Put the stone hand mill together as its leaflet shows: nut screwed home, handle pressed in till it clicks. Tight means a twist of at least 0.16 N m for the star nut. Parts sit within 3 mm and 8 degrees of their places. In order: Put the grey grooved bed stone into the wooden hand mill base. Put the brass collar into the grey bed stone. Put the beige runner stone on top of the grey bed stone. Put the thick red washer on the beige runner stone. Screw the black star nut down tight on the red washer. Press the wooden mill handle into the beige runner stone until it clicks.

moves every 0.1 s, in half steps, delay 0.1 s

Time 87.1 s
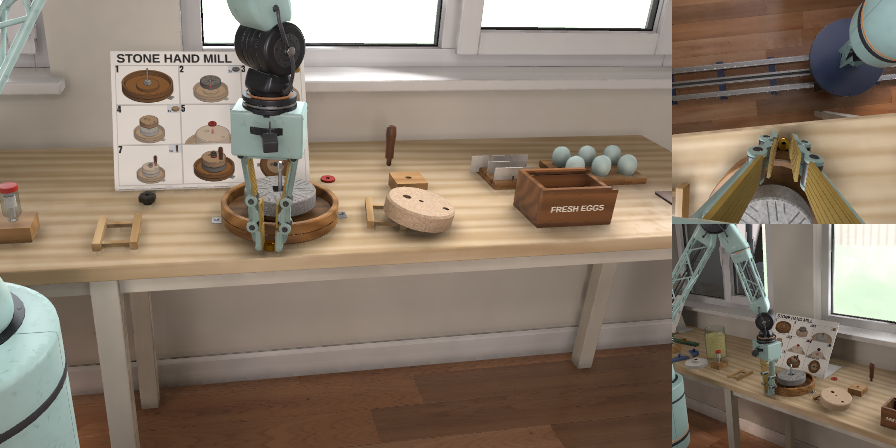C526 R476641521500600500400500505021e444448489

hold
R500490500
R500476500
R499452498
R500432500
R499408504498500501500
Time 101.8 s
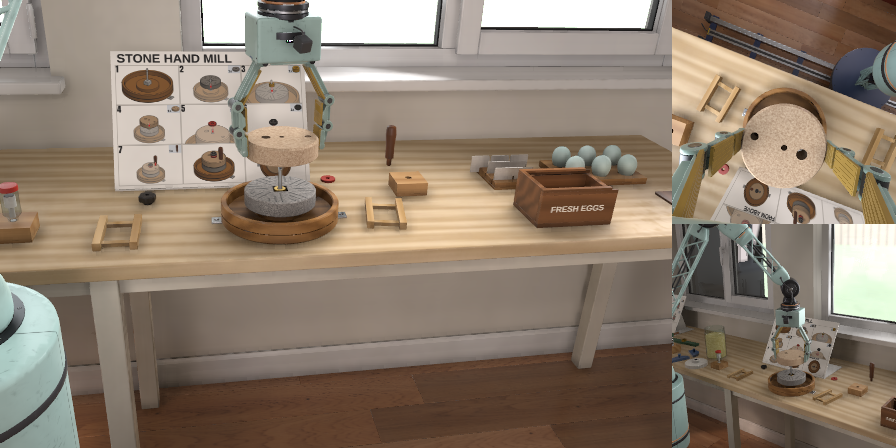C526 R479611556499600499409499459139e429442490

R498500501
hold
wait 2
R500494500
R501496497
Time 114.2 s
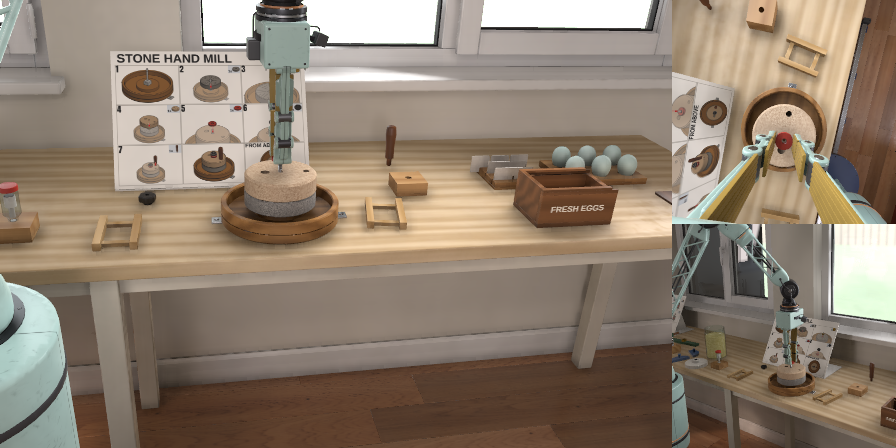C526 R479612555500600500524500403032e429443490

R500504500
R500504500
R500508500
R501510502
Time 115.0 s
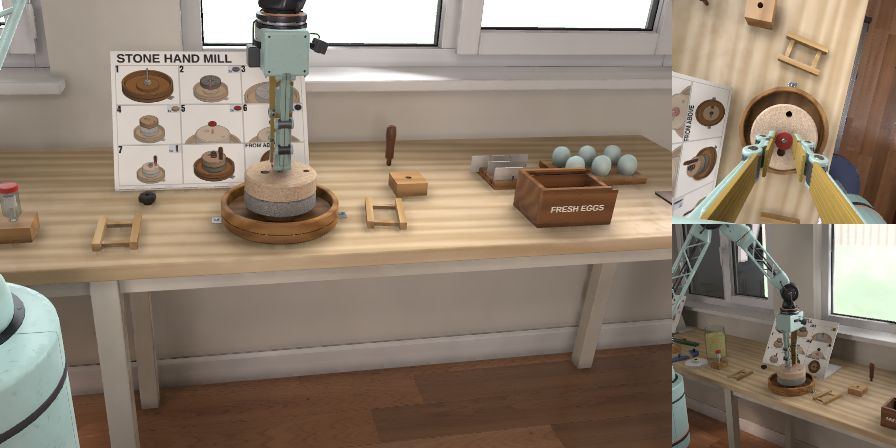C526 R479615556500600500524500403032e430444492

R500508500
R500506500
R500504500
R500504500
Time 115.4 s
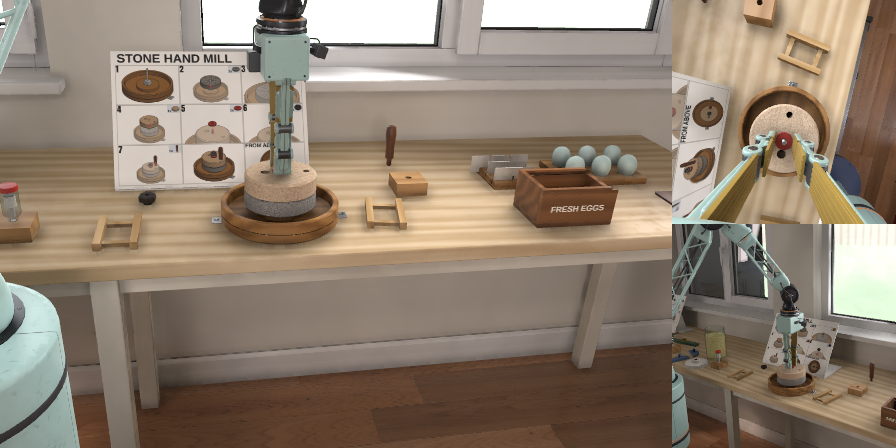C526 R479617556500600500524500403032e431445493

hold
hold
R500500500500500500514
R500500500500500500512
hold
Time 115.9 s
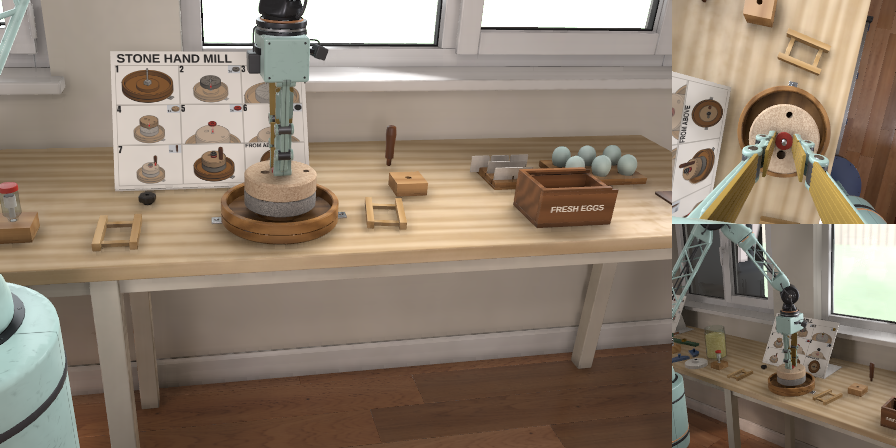C526 R479617556500600500524500403032e431445493

hold
hold
hold
R500498500500500500509
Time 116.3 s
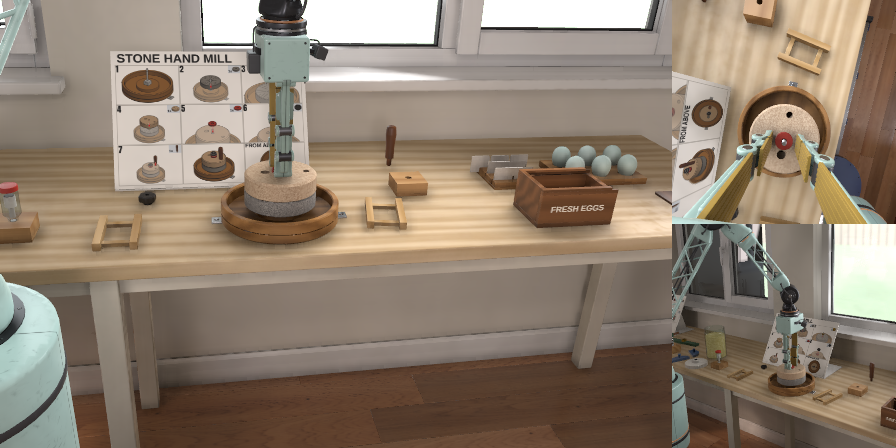C526 R479617556500600500524500403045e431445493

R500490500
R496480499
R482466502
R464460506
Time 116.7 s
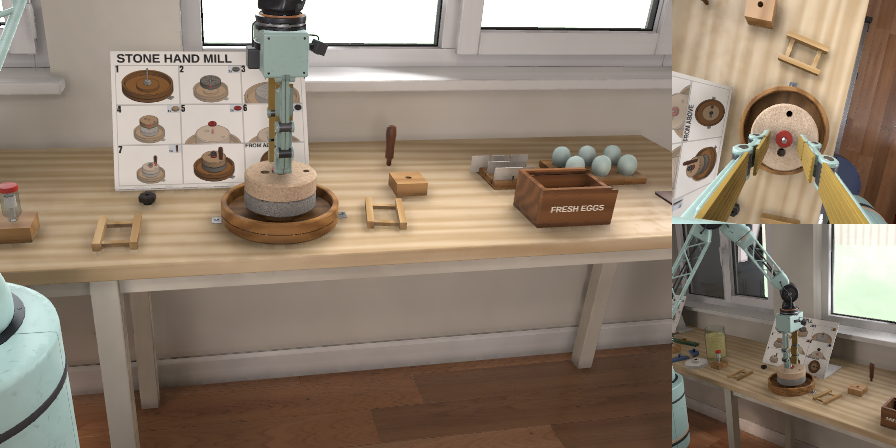C526 R477613556500600500524500403054e428443491

R438470511
R418490514
R402510518
R396520518
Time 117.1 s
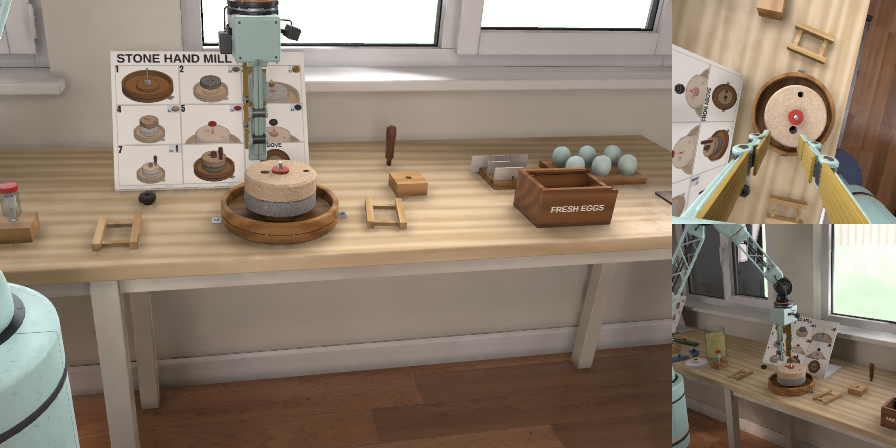C526 R461610558501600500524500403054e418439489

R394532519
R396536518
R396538518
R396538518
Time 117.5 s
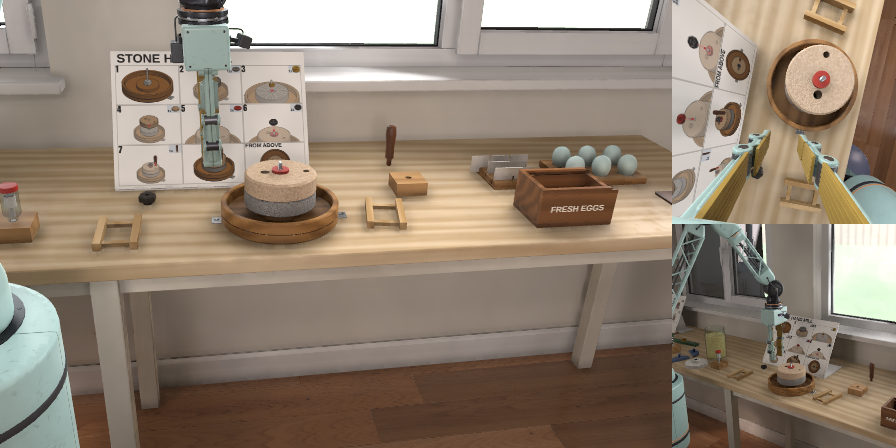C526 R439617562502600499524499403054e409440495

R396538518
R400538519
R412536515
R426536514
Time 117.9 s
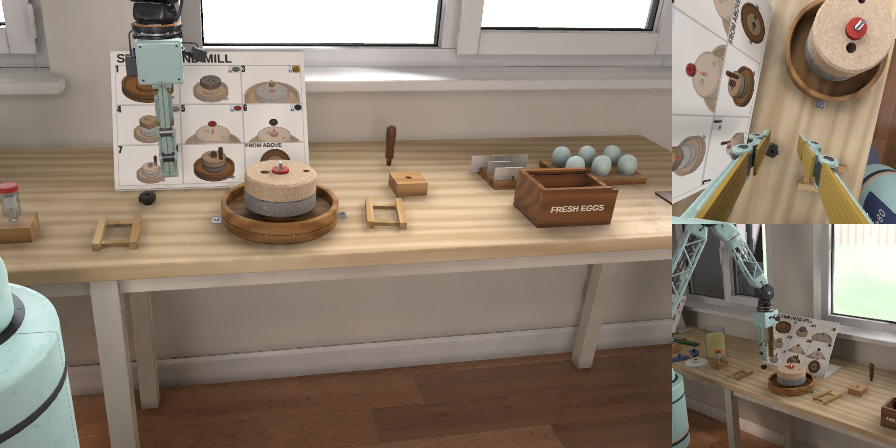C526 R418625566502600499524499403054e400442503

R446532509
R464528506
R482524502
R492520503
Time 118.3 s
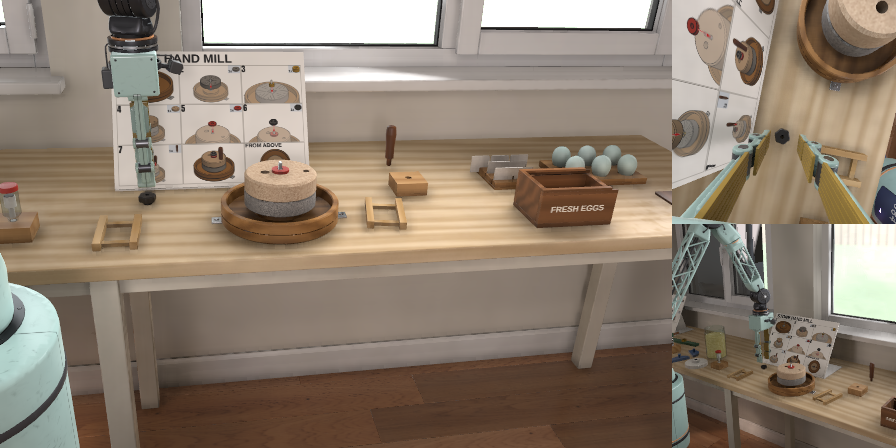C526 R410631567501600500524499403054e397445509

R498514501
R498508501
hold
R500502500
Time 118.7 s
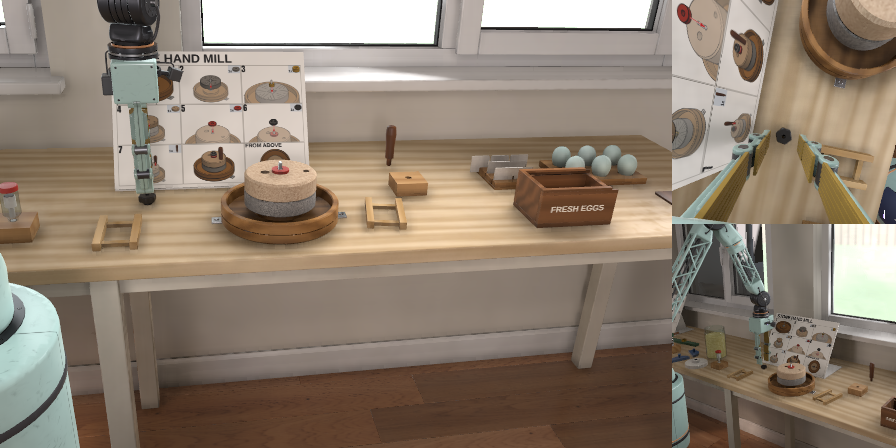C526 R409633567500600500524500403054e398446510

hold
R500500500
hold
hold
R501510502
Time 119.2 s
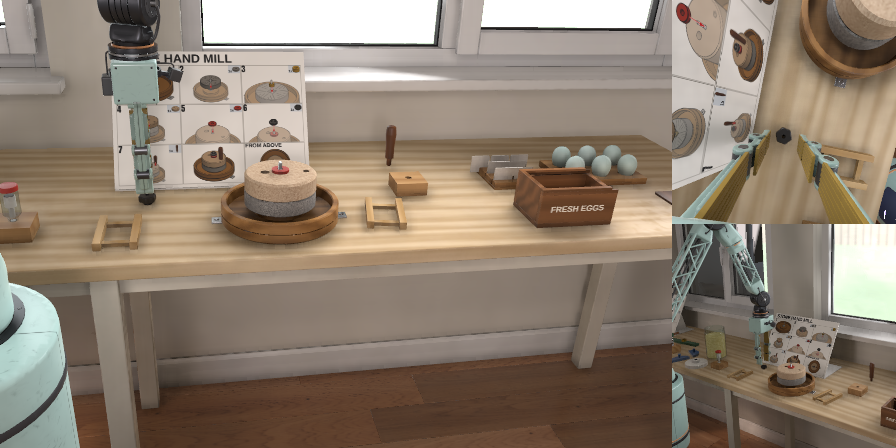C526 R409633567500600500524500403054e398446510

R503520501
R503532501
R502534499
R501526502
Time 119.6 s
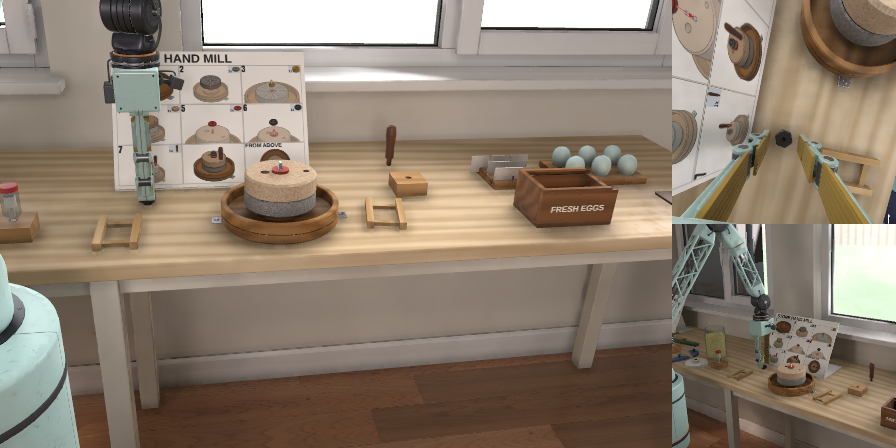C526 R410639567500600500524500403054e399449515

R501514502
R500506500
hold
hold
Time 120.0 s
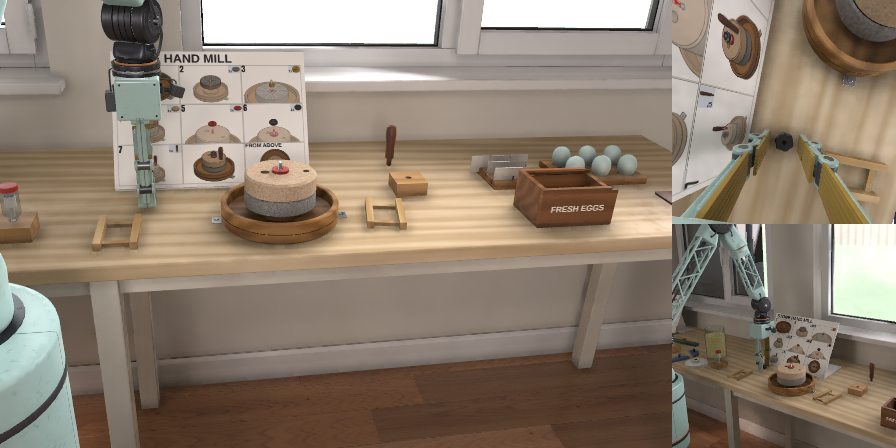C526 R410641568500600500524500403054e399450517

R500500500500500500460
R500500500500500500460
R500500500500500500460
hold
R500500500500500500460
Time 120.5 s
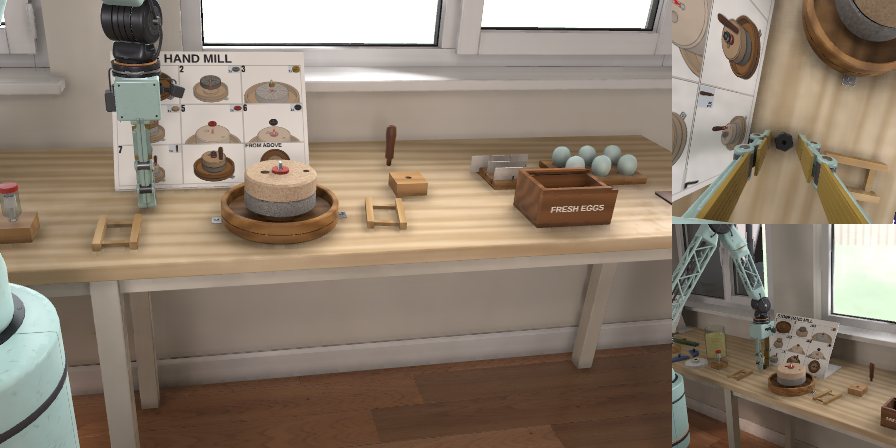C526 R410641568500600500524500403038e399450517

R500500500500500500466
hold
hold
R502490499
R504478501
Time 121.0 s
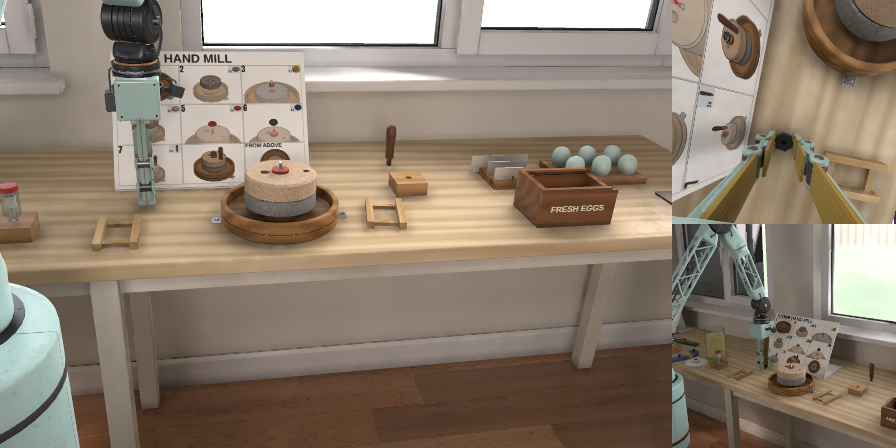C526 R410641568500600500524500403033e399450516

R516460497500496500500
R532448495500494500500
R558438490500490500500
R577442485498488501500
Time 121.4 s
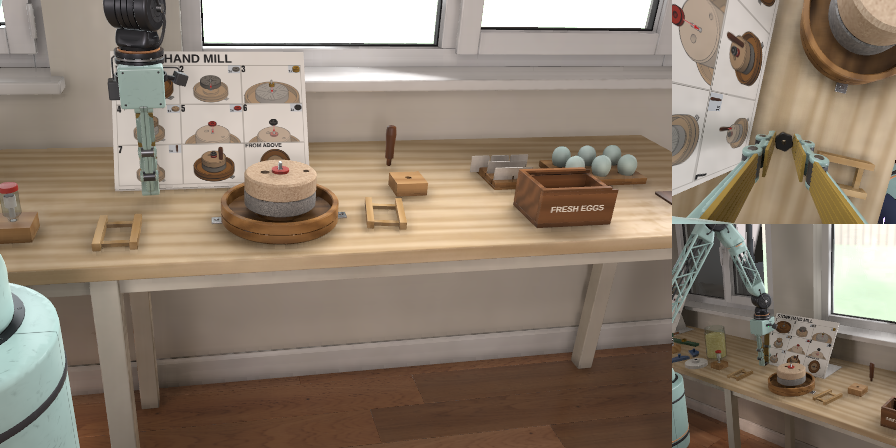C526 R415632567500600501528501404033e401444507

R591448482497486499500
R600456481497484497500
R603460480497484497500
R603466480499484496500
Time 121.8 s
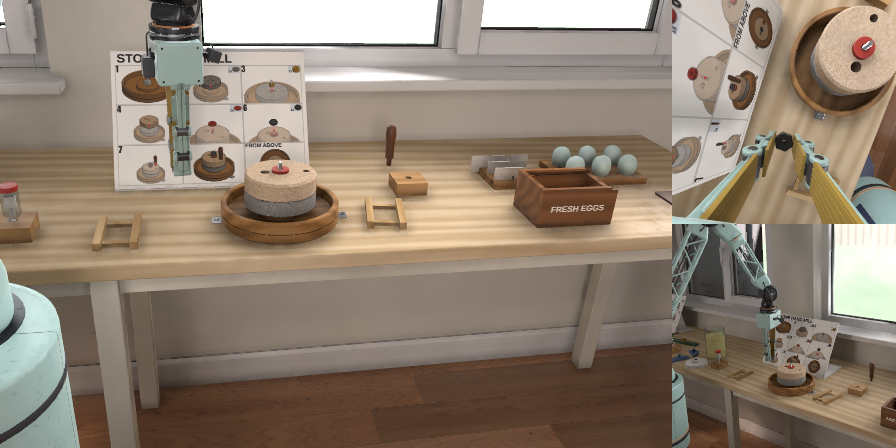C526 R434621563498600500538501408033e410441497

R603464480499482496500
R604464482498482494500
R602464483498484494500
R598466482499484496500
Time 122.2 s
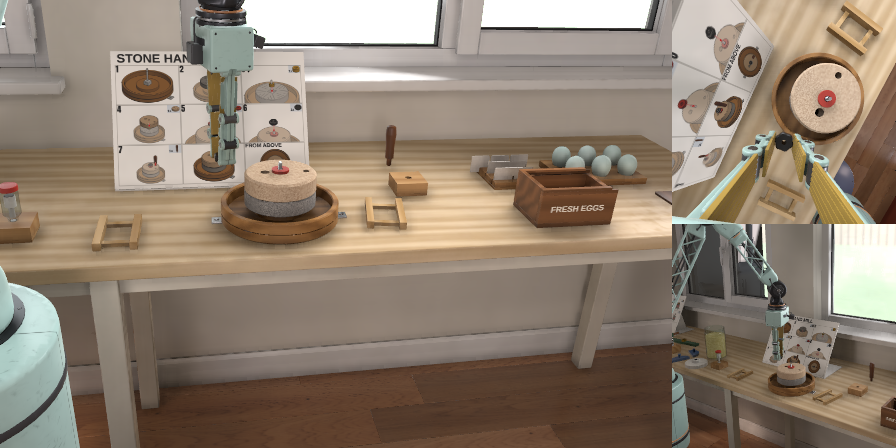C526 R456613560498600501550501413033e419440491

R588472484499486496500
R576478486499488496500
R560488489498490494500
R543496491499492496500
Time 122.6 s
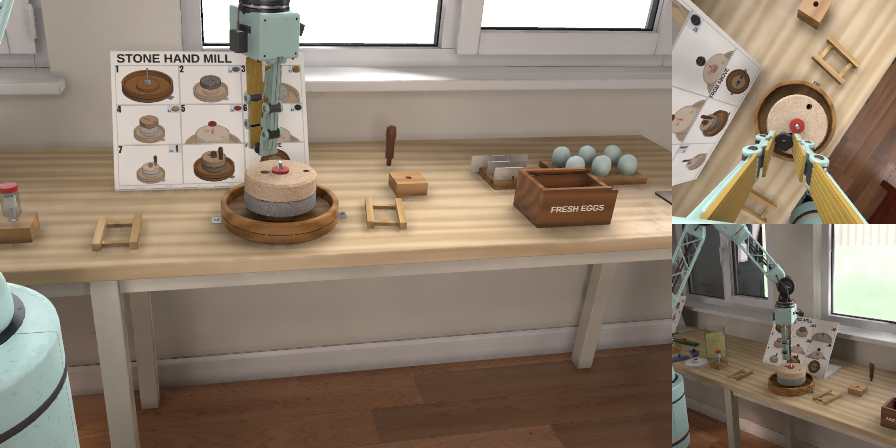C526 R473607556498600501558501419033e425440487

R527506497
R514510497499498496500
R506512498
R502508499
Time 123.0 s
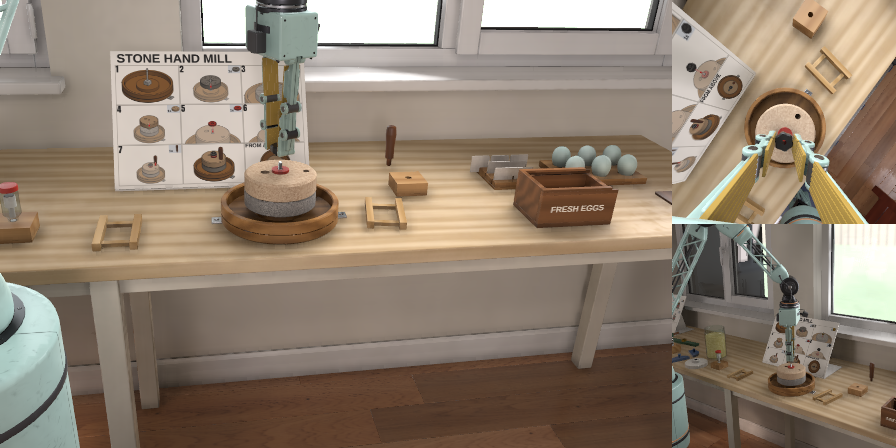C526 R478608556500600500561500421033e427441488

R501504502500500500500
R500502500
hold
hold
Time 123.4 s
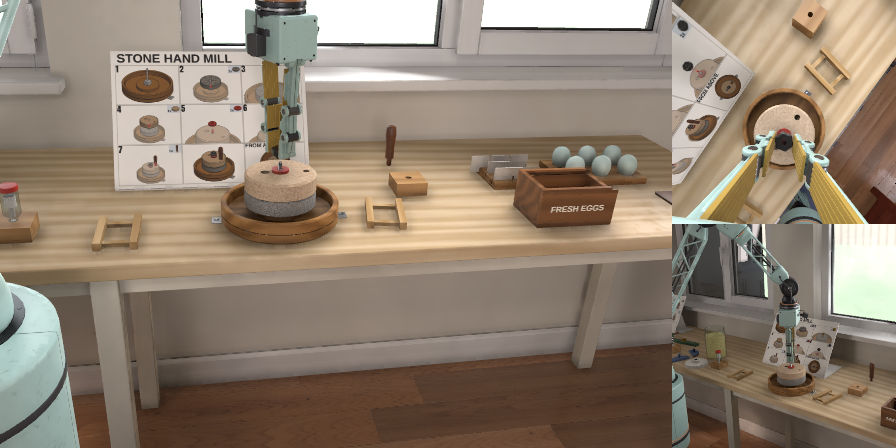C526 R479609556500600500561500421033e427441489

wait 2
R500502500
R500506500
R500508500
R500508500
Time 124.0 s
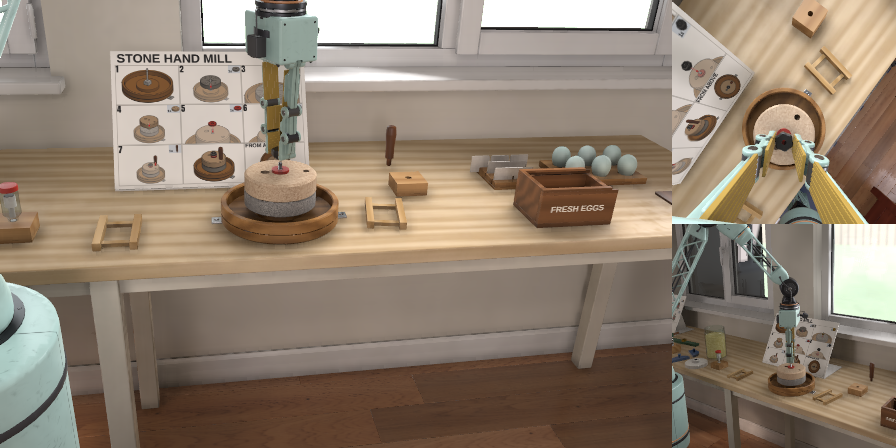C526 R479610556500600500561500421033e428442489

R500506500
R500506500
R500506500
R500508500
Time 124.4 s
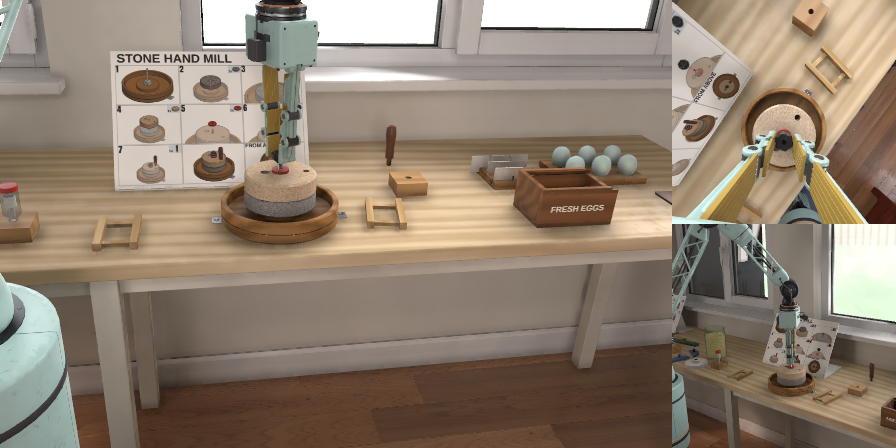C526 R479611555500600500561500421033e428442490

R500506500
R500504500
R500504500
hold
